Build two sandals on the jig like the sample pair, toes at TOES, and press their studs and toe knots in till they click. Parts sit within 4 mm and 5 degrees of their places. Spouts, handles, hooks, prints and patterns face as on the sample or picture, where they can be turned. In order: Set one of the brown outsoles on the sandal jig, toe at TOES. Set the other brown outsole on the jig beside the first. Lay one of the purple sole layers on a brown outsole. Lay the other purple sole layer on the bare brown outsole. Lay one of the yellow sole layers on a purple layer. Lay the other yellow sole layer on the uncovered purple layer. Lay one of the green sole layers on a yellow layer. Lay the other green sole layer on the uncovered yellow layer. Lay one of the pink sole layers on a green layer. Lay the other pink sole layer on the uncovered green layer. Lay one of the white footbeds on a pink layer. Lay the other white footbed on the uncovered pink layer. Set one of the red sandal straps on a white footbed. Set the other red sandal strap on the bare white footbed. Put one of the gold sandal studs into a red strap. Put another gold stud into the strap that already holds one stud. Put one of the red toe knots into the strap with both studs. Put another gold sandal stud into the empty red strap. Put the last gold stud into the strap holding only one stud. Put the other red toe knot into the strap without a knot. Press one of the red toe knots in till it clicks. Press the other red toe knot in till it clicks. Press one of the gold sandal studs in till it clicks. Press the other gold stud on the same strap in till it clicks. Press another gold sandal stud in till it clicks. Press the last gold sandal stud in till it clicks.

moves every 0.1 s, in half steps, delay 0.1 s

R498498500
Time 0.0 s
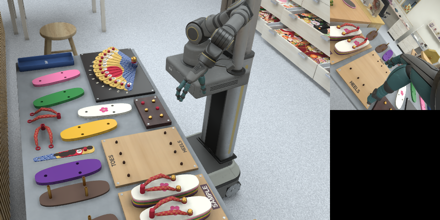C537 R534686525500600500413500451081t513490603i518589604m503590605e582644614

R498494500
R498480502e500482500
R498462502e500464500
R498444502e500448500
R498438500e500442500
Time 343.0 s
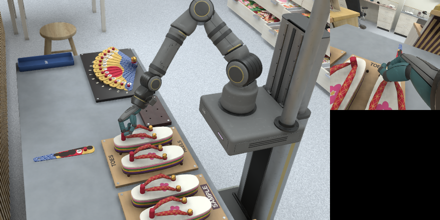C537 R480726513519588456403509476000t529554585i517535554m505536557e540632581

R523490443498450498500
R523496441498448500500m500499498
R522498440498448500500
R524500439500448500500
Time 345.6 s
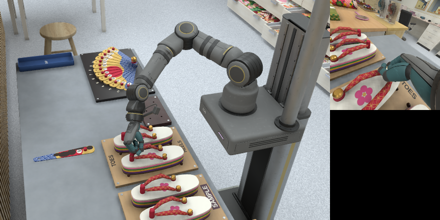C537 R489730493540588475437507423000t529554585i517535554m504533552e528658585

hold
R502520500
R502522500m501502503
hold
hold
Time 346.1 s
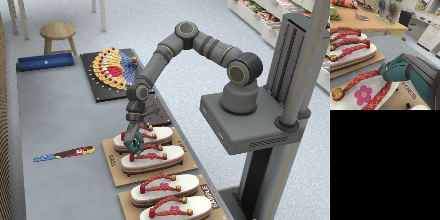C537 R489730493540588475437507423000t529554585i517535554m505533552e528658585

Rm500502503
Rm500502503
Rm500502503
R502518500
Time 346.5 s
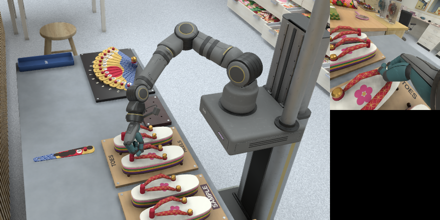C537 R489730493540588475437507423000t529554585i517535554m504534553e528659585

R502520498m500502503
hold
Rm501502504
hold
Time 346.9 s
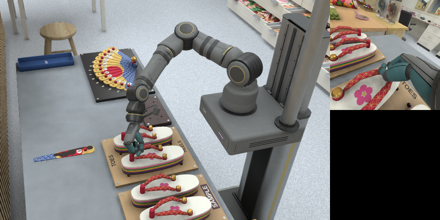C537 R489730493540588475437507423000t529554585i517535554m504534553e527659585

hold
R502504500
R504488499
R510468500503498493500m500502504e510488511
R523452502501492496500e515484516
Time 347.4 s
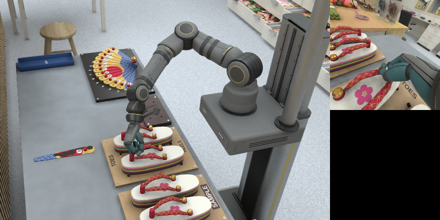C537 R490730493541588476437508423000t529554585i517535554m505535555e528658585

R548454510502482498500m500499499
R574470516500474498500m500498497
R594488519500466498500
R603498521500462498500
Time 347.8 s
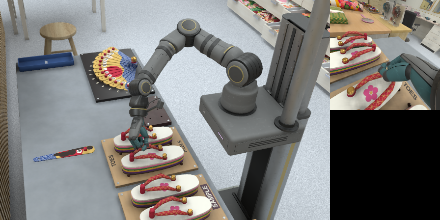C537 R497724494544588480444509418000t529554585i517535554m505534555e531656589

R603502523500462500500
R599506522500464500500
R576520516500472498500e513516520
R548536510500480498500e502524510
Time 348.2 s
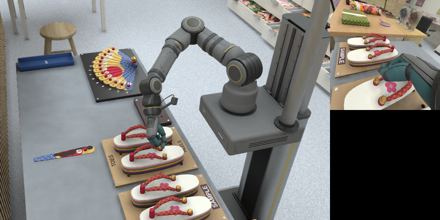C537 R513724498546588489461509408000t529554585i517535554m505534554e535656593

R523544504e494526503
R509544503e491522497
R502530502e493516497
R500518500e496508499
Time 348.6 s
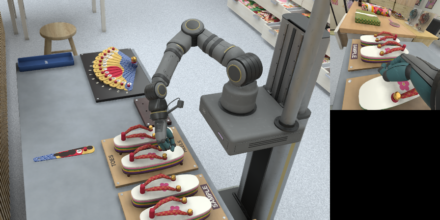C537 R517730499548587492467509406000t529554585i517535554m505534554e535659593

Re498504498
hold
R500500500
hold
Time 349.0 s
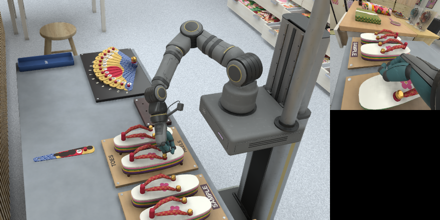C537 R517732499548587492467509406000t529554585i517535554m505534554e534660593

R500500500
R500504500
R498510500502502500500
R500514502
R500514502
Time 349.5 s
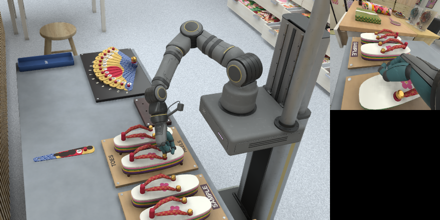C537 R518732499548587492467509406000t529554585i517535554m505534554e534660593

R503514504
R503516504
R503520504
R502522502
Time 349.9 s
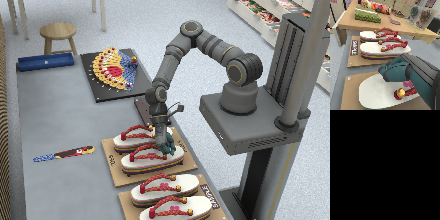C537 R518734499547588491466509406000t529554585i517535554m505533553e534660593

R502520502m500501501
hold
hold
R502518500
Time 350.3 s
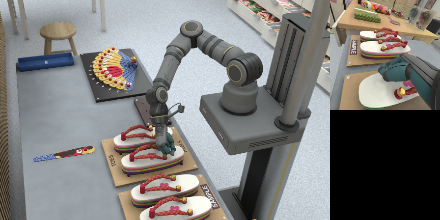C537 R517734499546588491466508406000t529554585i517535554m504533551e534661593

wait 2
R504518499
Rm500502504
hold
Rm500503505
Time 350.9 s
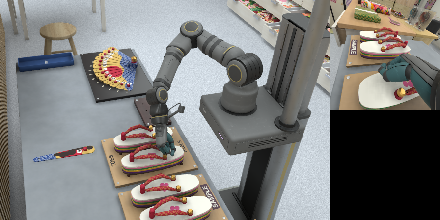C537 R517734499546589491466508406000t529554585i517535554m504533551e534661593

Rm501502504
Rm501502504
Rm501502503
hold
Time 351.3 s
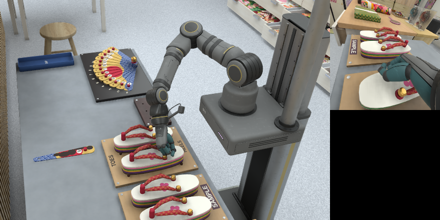C537 R518735499546588491466508406000t529554585i517535554m504534554e534661593

R502514498
R502516498
hold
hold
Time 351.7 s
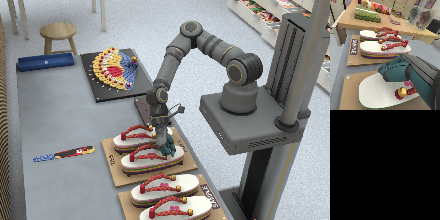C537 R518735499546588491466508406000t529554585i517535554m505534554e534661593

R502502498
R500486502m500501503
R496470511
R488458526
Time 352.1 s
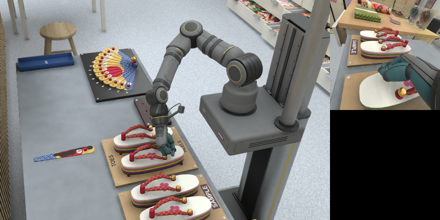C537 R518734499547588492466509406000t529554585i517535554m505535556e534660593

R480464548m500499499e532500531
R474480561m500499498e537514538
R475502557m500499498e527518528
R483516541m500499498e517520519
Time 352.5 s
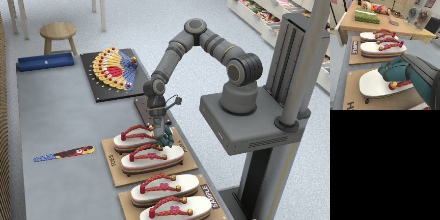C537 R514729507547588492466510406000t529554585i517535554m505534555e539661598

R490518524e508512509
hold
hold
hold
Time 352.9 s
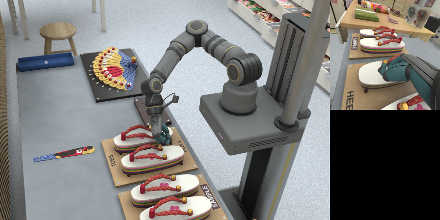C537 R513731510548587492466510406000t529554585i517535554m505534554e540662599

R500500500
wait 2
R500506498
R498512498500498498500
R500516500
R500516502
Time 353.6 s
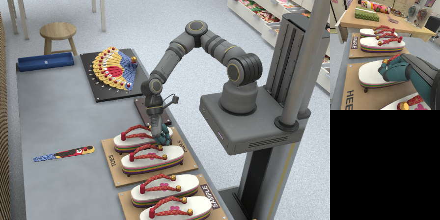C537 R513733510548587492467510406000t529554585i517535554m505534554e540663599

R503516504
R505516505500500500500
R505520503
R503522504
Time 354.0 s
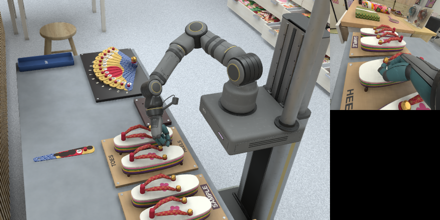C537 R514734511548587492467509406000t529554585i517535554m504533552e540663599

R502522502
hold
hold
hold
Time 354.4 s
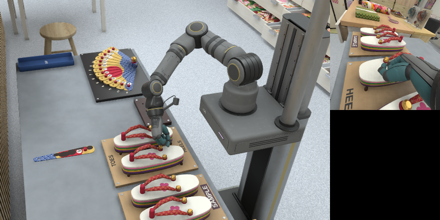C537 R514734511546588491467508406000t529554585i517535554m504532551e540664599

R502520500m501502503
Rm501502504
hold
Rm500503504
Rm500503505
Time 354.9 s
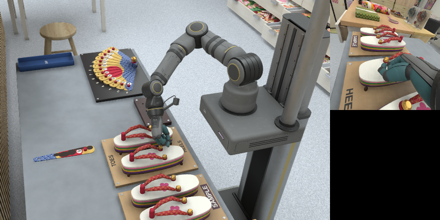C537 R513734511546588491467507406000t529554585i517535554m505532551e540664599

hold
hold
Rm501503506
hold
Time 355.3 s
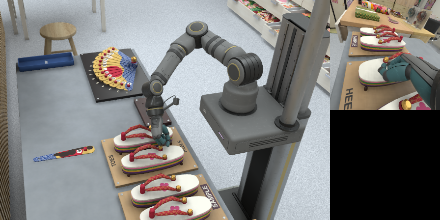C537 R513734511546588491467507406000t529554585i517535554m504533552e540664600

R504522497m501504506
R504518499m500503505
R504520497
hold
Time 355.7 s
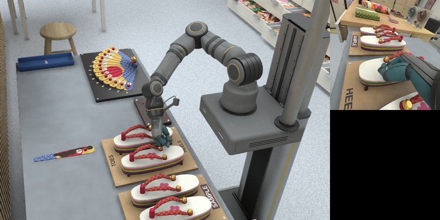C537 R514735511546588491467508406000t529554585i517535554m505534554e540664599

hold
R504502497
R502484502m501502504
R495468519
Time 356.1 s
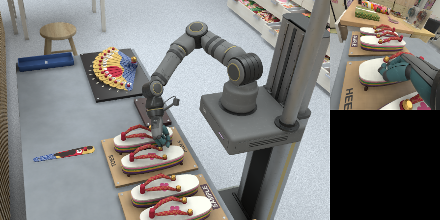C537 R514735511546588491467508406000t529554585i517535554m504535555e540664600

R482458539m501502503
R471464570m500499498e535498525
R464480585e539512530
R466502577m499498497e530518523
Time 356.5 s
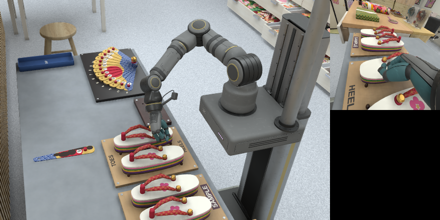C537 R511729517548587492467509406000t529554585i517535554m505536557e545662603

R475516557m499498497
R485520533
hold
hold
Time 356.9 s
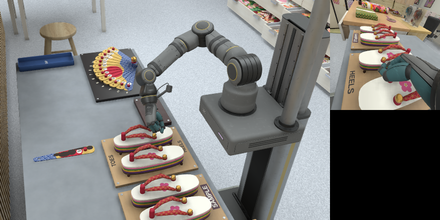C537 R508731526548587492467509406000t529554585i517535554m504534554e547665604

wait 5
R500500498
hold
hold
R500506500
R500512500
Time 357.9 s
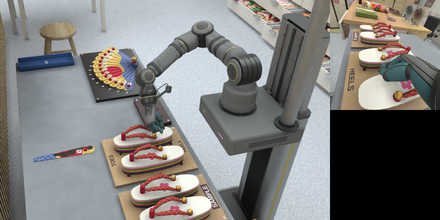C537 R507732526548587492467510406000t529554585i517535554m504534553e547665604

R502516500
R502516502
R502514502
R503516504
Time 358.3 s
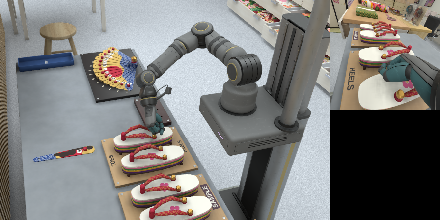C537 R508733526548587492467509406000t529554585i517535554m504533553e547666604

R503520504500502500500
R503522504m501501501
R502522502
Rm501501502
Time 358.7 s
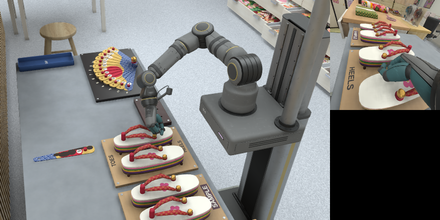C537 R508735526547588491466508406000t529554585i517535554m504533553e547666605

Rm501501502
hold
hold
R500500502
